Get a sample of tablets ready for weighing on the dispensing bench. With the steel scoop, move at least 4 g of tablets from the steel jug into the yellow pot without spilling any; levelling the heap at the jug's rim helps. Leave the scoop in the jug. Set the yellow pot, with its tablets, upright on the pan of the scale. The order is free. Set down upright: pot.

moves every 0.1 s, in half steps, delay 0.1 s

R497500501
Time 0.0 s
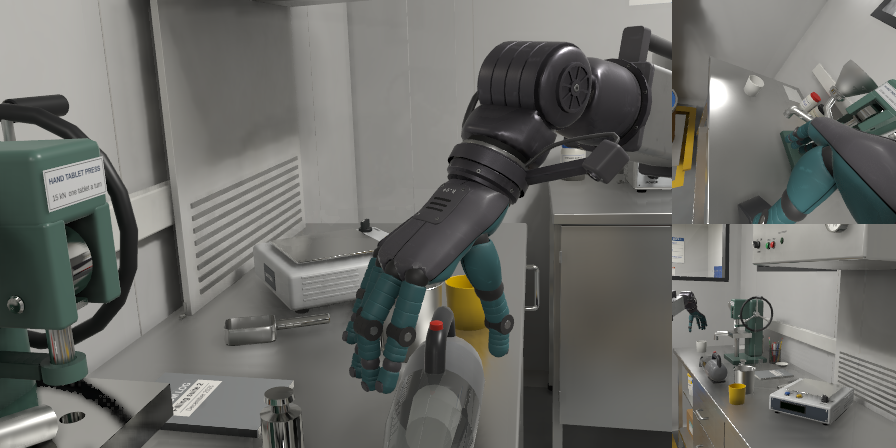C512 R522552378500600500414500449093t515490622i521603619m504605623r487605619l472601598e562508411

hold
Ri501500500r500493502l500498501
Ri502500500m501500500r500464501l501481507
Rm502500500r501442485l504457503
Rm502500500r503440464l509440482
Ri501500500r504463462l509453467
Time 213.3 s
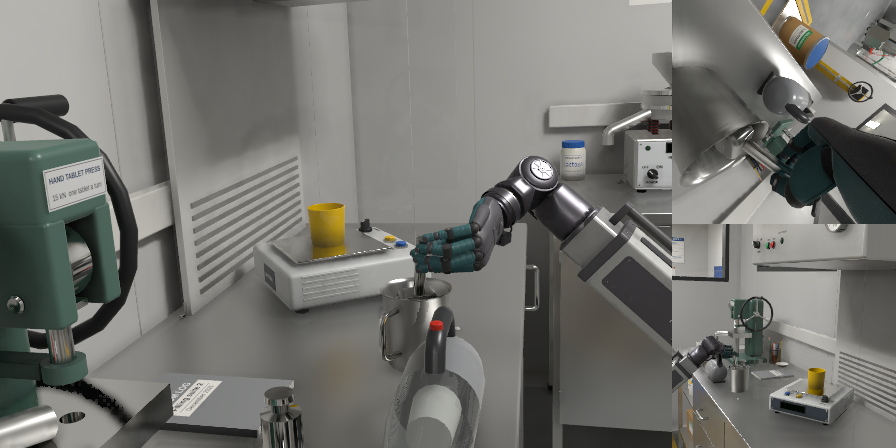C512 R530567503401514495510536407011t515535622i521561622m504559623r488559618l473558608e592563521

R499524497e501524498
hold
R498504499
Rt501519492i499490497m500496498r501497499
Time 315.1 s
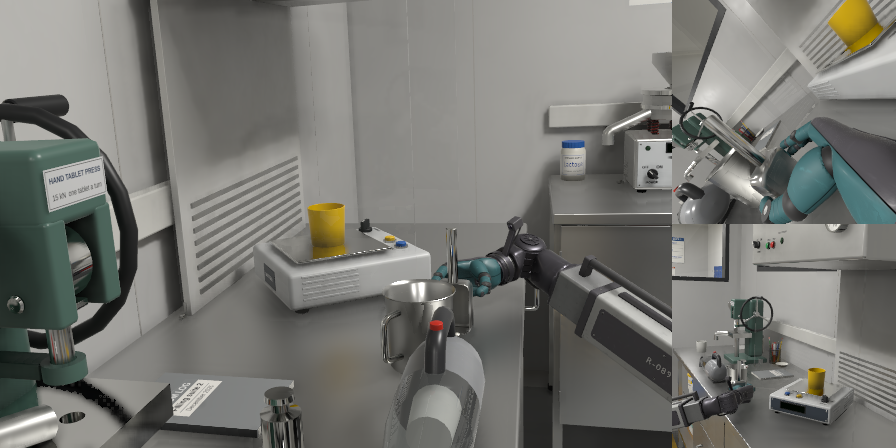C512 R548594547474510404403502526068t515506622i524589623m507589623r491532579l482532570e601601568

R516480533
R516464527
R514452517
R510450507
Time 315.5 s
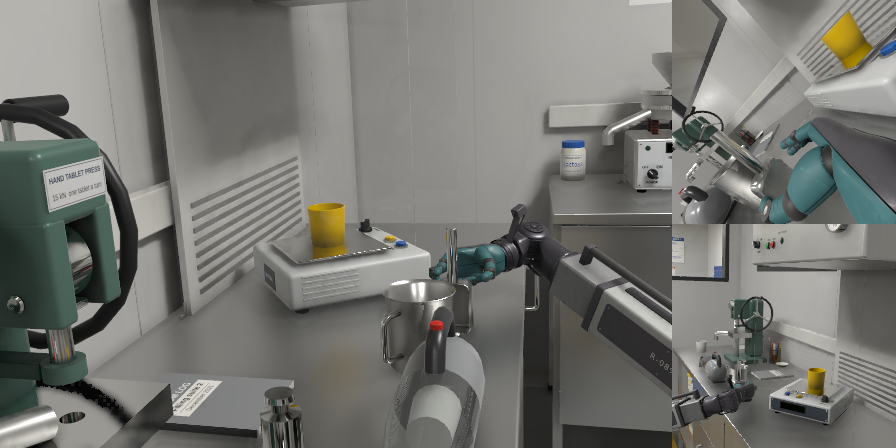C512 R552589554474511404404502526068t515506622i524589623m507589623r491532579l482532570e604597575

R504460502
hold
hold
R499500497
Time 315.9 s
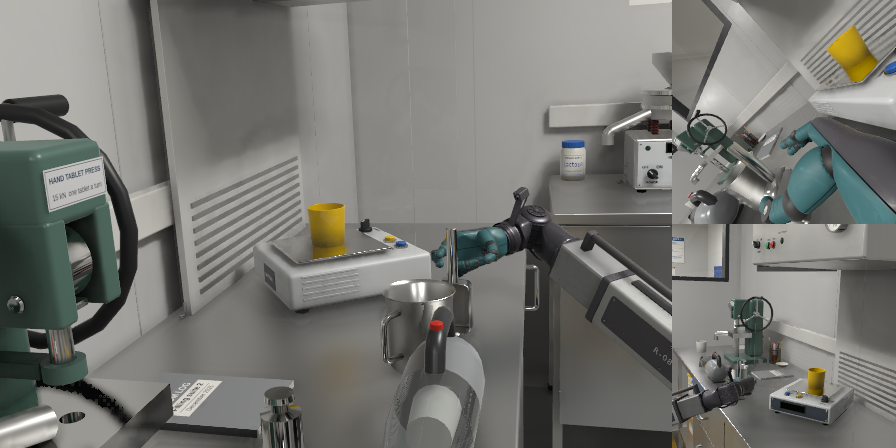C512 R553582555474511404403502526068t515506622i524589623m507589623r491532579l482532570e604591576

hold
R499504497
R498516499e503516499
R498530499e500530500
R498536499e500536500
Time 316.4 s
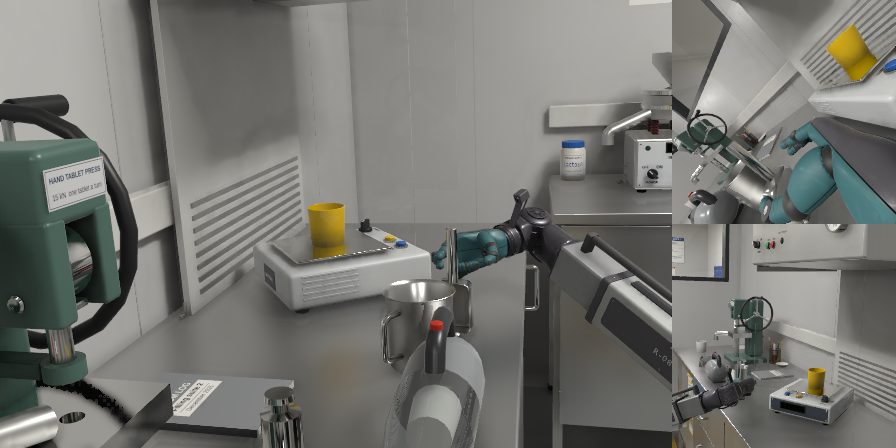C512 R553584555474511404403502526068t515506622i524589623m507589623r491532579l482532570e604592576

R499528497
R499514497
hold
hold
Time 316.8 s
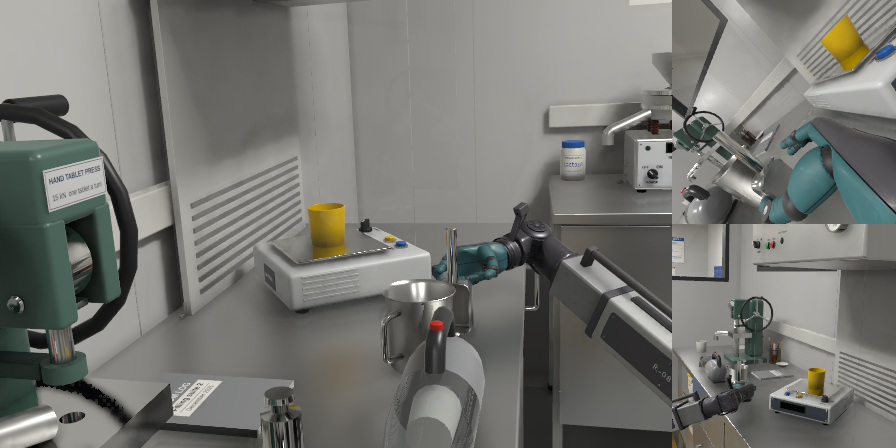C512 R553590554474510404403502526068t515506622i524589623m507589623r491532579l482532570e604598576

hold
Rt500499500
Rt500496500i499504499m499503500r500501505l500500502
Rt500490500i498509498m499508500r498508523l498505515
Rt500487500i498512497m498513500r496536540l494523531
Rt500488500i498510497m498513500r497563535l491553530
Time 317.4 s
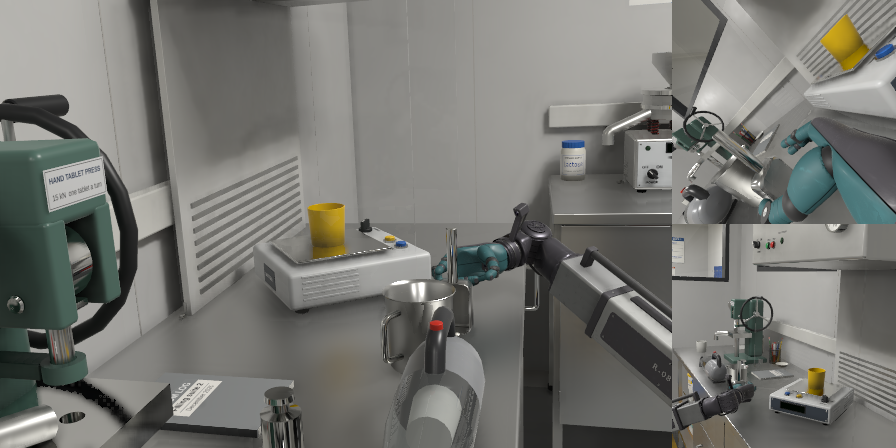C512 R553590554474510404403502526076t515502622i523594622m506592623r490533587l482533575e604598576

Ri499506498r498562516l490558514
Rl495544497
Rr500516496l499520493
Rl501508496
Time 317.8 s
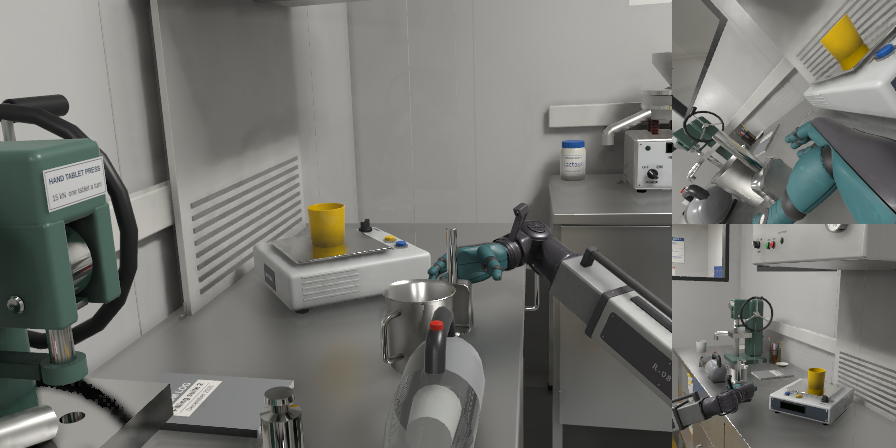C512 R553590554474510404403502526093t515490622i521603619m504605623r487601621l471593603e604598576

R508498501507502503500t500504500i500497501m500496500r500498499l501495502
R521494507517504510500t500507500i500494502m500493500r500494500
R527488508525504518500t500510500i500491503m500490500r500491500l500494503
R524482500529502519500t500510500i500490503m500490500r500490500l500496502
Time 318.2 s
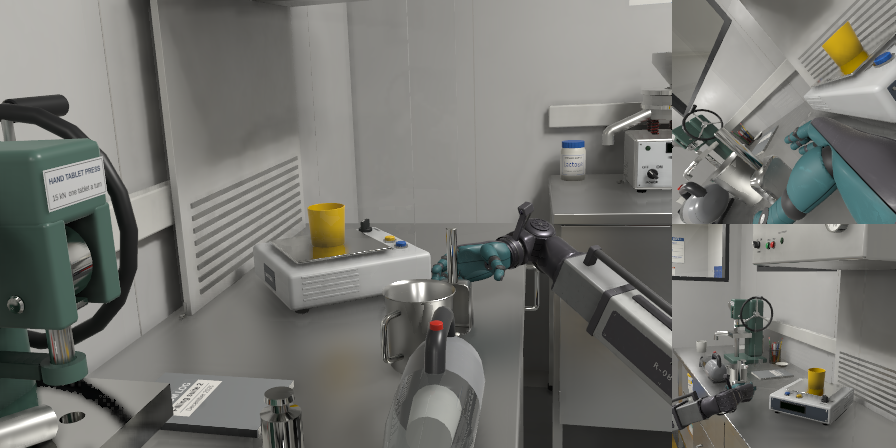C512 R555590555472515405404497528092t515494623i521601620m504601623r487602620l472595602e607597576

R518480493530502520500t500509500i500490502m500490500r500490500l500495502
R515480491532504521500t500503500i500498501m500499500r500495500l500497501
R511480490532504523500t500512500i500494501m500497500r500497500l500498501
R510480487532504523500t500499499i500498500l500501500
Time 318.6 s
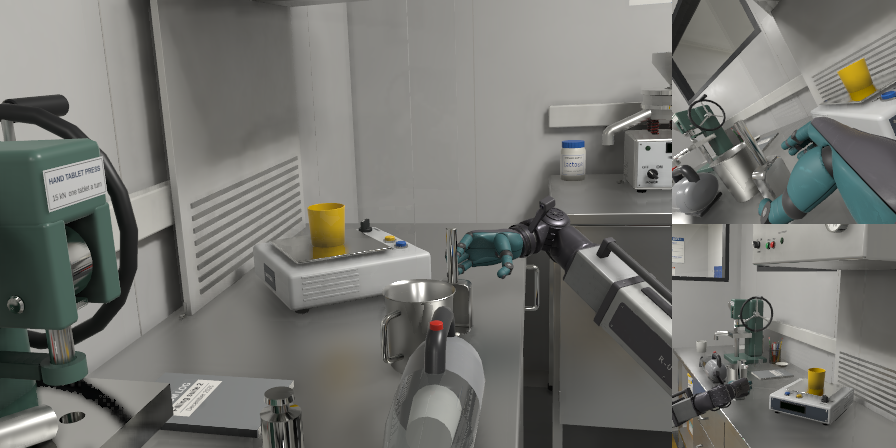C512 R559586555466531411407477527071t515504623i521590623m504591623r487590620l472590604e612592574

R509482484532504521500t500501499l500499500
R507480484532504521500t500504499i500496500r500499500
R505480483530502520500t501518499i500490501m500495500
R504482482530502520500t500499500i500502500m500499500l500501500
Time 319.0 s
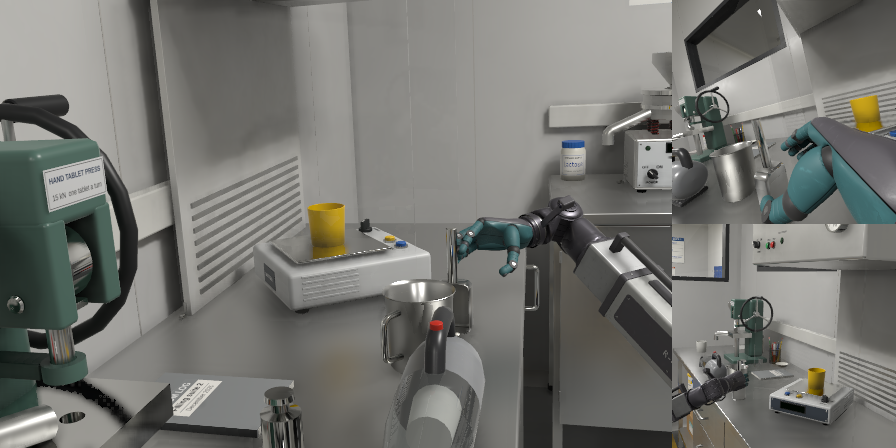C512 R561583553458546422413456522065t515508622i521587623m504589623r487589620l472589604e615588569

R504482482532504521500l501499501
R504482482532504521500i500506499
R504480482532502521500l501500500
R502482481530502520500l500501500
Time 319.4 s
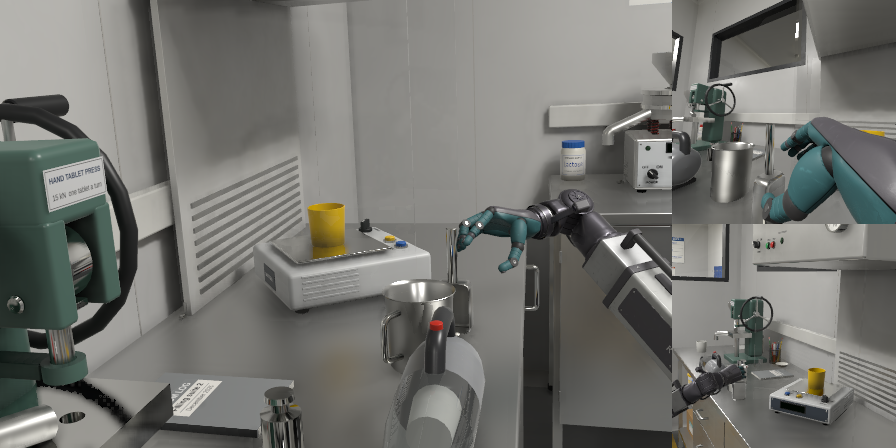C512 R562579550448556435421440511064t515509622i521588623m504588623r488589620l472588605e618584564

R502482481530504522500t500499500
R502484481532504521500
R500484480532502521500
R498484479532502521500
